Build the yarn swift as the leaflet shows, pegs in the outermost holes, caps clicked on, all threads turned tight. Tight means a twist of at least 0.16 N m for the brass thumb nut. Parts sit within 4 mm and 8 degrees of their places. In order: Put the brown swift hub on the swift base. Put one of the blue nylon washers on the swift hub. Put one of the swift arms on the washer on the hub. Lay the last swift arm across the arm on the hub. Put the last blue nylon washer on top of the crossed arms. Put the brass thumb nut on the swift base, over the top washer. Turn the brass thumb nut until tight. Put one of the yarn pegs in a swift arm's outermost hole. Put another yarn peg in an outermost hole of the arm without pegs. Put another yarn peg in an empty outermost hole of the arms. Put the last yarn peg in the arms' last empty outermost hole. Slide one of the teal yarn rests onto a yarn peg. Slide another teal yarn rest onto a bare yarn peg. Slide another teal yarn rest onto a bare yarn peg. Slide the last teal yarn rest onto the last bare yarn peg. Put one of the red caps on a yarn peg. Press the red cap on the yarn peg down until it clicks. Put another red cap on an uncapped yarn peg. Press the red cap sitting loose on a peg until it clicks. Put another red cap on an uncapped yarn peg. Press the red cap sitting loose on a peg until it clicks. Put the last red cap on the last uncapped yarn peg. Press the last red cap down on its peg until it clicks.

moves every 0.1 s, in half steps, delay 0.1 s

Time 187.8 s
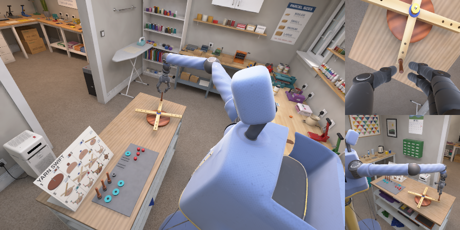C540 R503716594493600500401493487027t500474677i515524678m485524678e591606524

R463480396501476498500e507482499
R462490393500474500500e503488499
R461494395500472500500e496492498
R463498396498472499500e490496498
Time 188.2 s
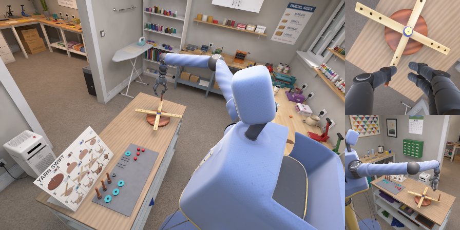C540 R496712575494600500404495471028t500474677i515524678m485524678e594602524

R463498396498472499500e486498498
R461500395500470500500e484498498
R463500396500470500500e477496497
R463500396500470500500e476496496
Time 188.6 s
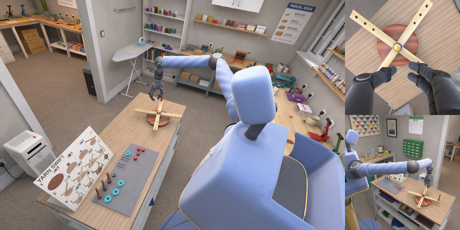C540 R487713550495600500414496449028t500474677i515524678m485524678e592599523

R463500396500470500500e467496495
R463502396501468498500
R463500396500468500500
R461500395498468499500
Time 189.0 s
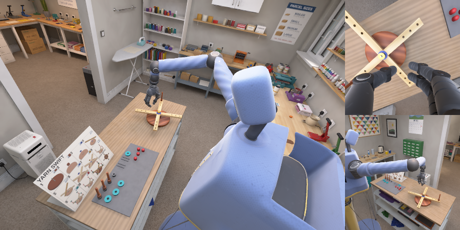C540 R479714527496600500429497430028t500474677i515524678m485524678e586597521

R463500396498468499500e453492489
R463500396500468500500
R461500395501466498500
R463500396501466498500
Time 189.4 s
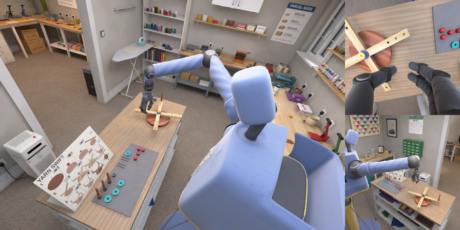C540 R472714507496600500446498416028t500474677i515524678m485524678e578595519

R463500396500466500500e440494482
R463500396500468500500e439492479
R461500395500466500500e436498478
R463502396500466500500e435500475
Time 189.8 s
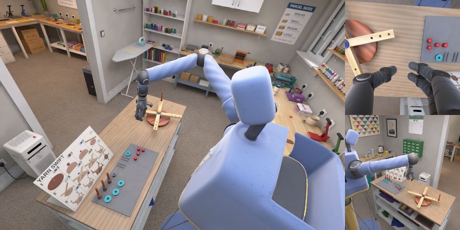C540 R463715482497600500472499404028t500474677i515524678m485524678e560593513

R462498398500468500500e431494469
R463498396500468500500
R463500396500468500500
R464502398499468497500
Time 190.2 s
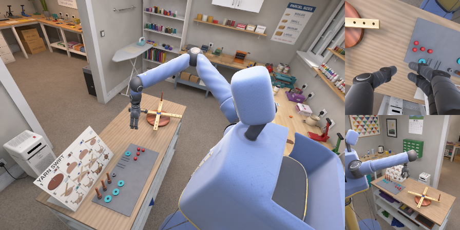C540 R455716460498600500497500400028t500474677i515524678m485524678e544591505

R463500396499468497500e427496457
R463500396500470500500e429494453
R463500396500470500500e426498448
R463500396500470500500e427502446
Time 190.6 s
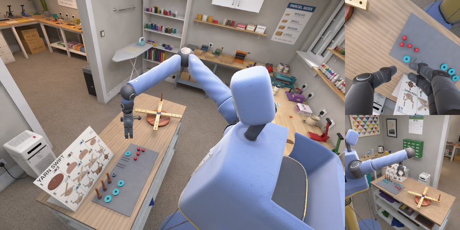C540 R448717437499600500521500402028t500474677i515524678m485524678e528590493

R463502396500470500500e430504445
R462502398500472500500e431504441
R463502396500472500500e433504437
R465502397500472500500e436508436
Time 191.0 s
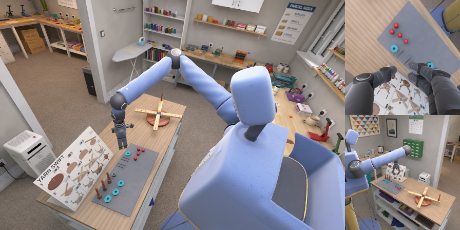C540 R441717417499600500540500408028t500474677i515524678m485524678e515590483

R464506398500474500500e435512432
R465510401500476500500e440510432
R469514409498478499500e445512434
R470516416498482499500
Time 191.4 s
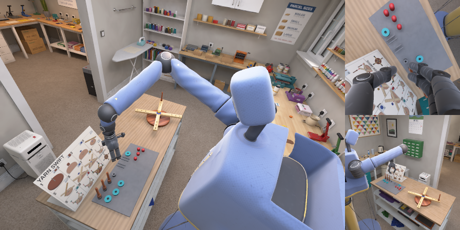C540 R432719393500600500559500419028t500474677i515524678m485524678e498591463

R476522434499488502500
R483526447
R491526470499498502500
R497524486
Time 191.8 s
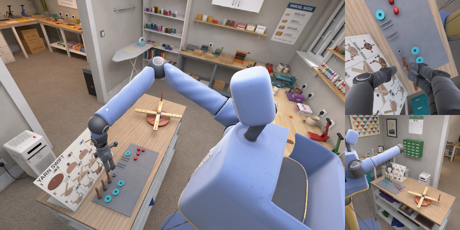C540 R428724381500600500565500424028t500474677i515524678m485524678e493594455

R500516496
R502508496
hold
R501500498
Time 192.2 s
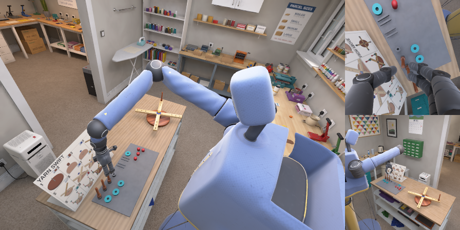C540 R427728379500600500565500424028t500474677i515524678m485524678e491598454

hold
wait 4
R501500498
hold
hold
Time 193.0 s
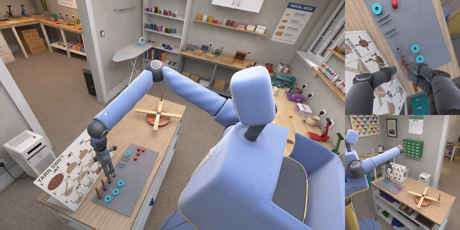C540 R427729379500600500565500424028t500474677i515524678m485524678e491598454

hold
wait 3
R499510497500498500500
R497526497500496500500
R498548495500492500500
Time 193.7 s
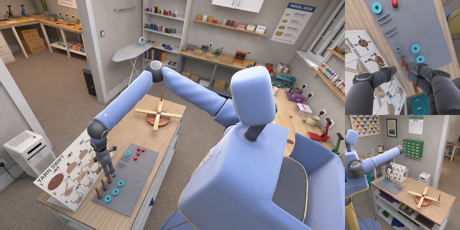C540 R427732379500600500567500425028t500474677i515524678m485524678e490600453

R498566495500490500500e485538485
R500582496502492501500e483550484
R502586496502494501500e485560489
R502578496500496500500
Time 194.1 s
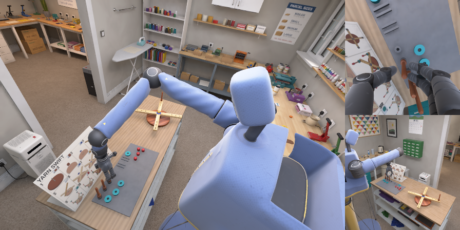C540 R426747379501600500571500429028t500474677i515524678m485524678e488607451

R501560498
R503540499
R503524499
R501510498
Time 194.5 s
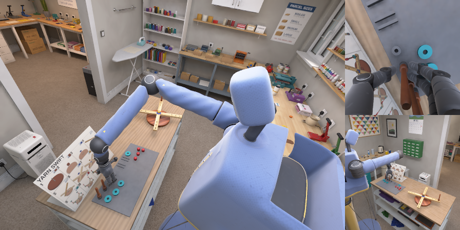C540 R426759379501600500572499430028t500474677i515524678m485524678e486618449

hold
hold
Rt500504500i500496500m500497500
Rt500511500i500489500m500489500
Rt500507498i500495499m500495499
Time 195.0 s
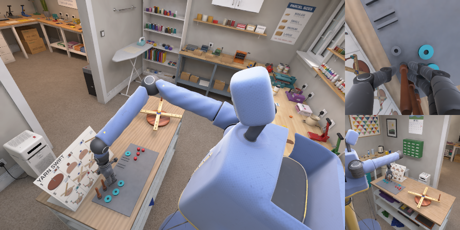C540 R426760379500600500572500430020t500479677i515520678m485521678e486618449

Rt500502500i500498500m500499500
Rt500502500i500498500m500499500
Rt500514495i500489496m500489497
Rt500525488i500480492m500480492
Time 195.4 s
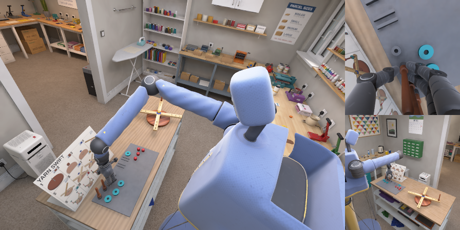C540 R426760379500600500572500430013t500482676i515517678m485518678e486618449

Rt500524488i500480492m500480492
Rt500523488i500480492
Rt500523488m500481492
hold
Rt500524488i500480491
hold
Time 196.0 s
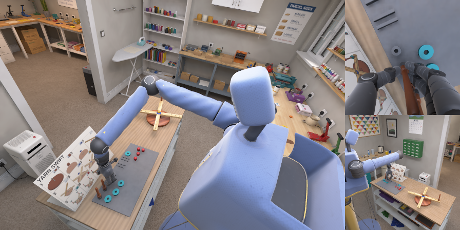C540 R426760379500600500572500430007t500486675i515515677m485515677e486618449

hold
R501486498t500526486i500478490m500479491
R503474499
R502462501
R502454505
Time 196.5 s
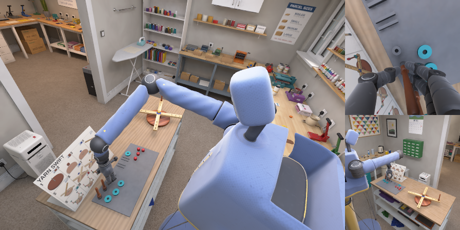C540 R426755379500600500571500430007t500486675i515515677m485515677e486615450

R505446530e517458522
R508448560
R510458584
R512470600
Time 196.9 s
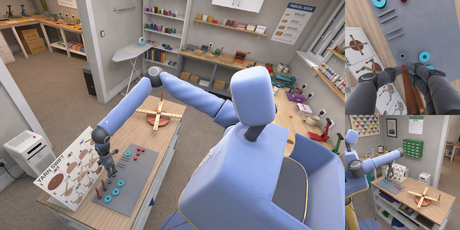C540 R427745391500600500572500430007t500486675i515515677m485515677e493606459

R514480608
R515488606e547484559
R513492603499500497500e547486554
R513492605e546490552
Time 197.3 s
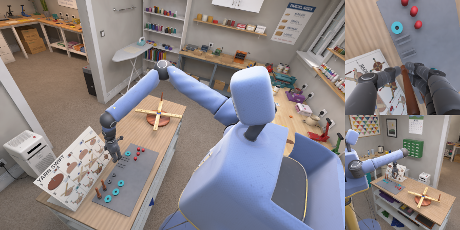C540 R430742415501600499572499430007t500486675i515515677m485515677e503602473

R513492605e546492550
R513492609e545496547
R513492609e546496545
R513492605500500500500e542496539
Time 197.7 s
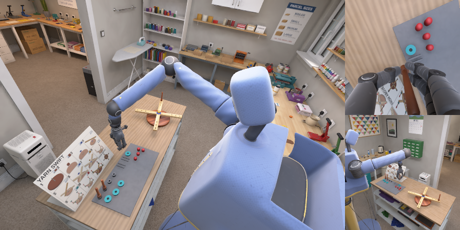C540 R432741439501600499572498430007t500486675i515515677m485515677e514600484

R513492605501500498500e538496533
R513492605e535498530
R512490607501500498500e537498531
R514490608
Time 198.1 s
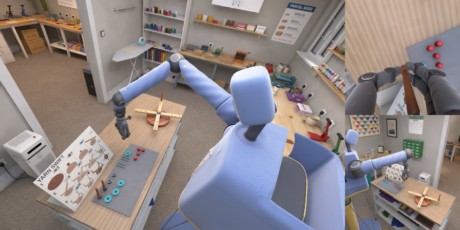C540 R435740464502600498572497430007t500486675i515515677m485515677e523598492

R513492605500500500500e539526536
R515492606e537532535
R515492606501500498500e528516522
R511490604e518512514
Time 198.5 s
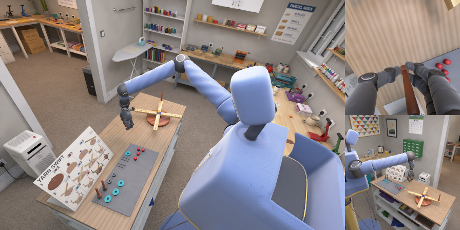C540 R437738488503600497572496430007t500486675i515515677m485515677e531601499

R512492602e522530520
R513492605500500500500e518532518
R514492608
R514490608
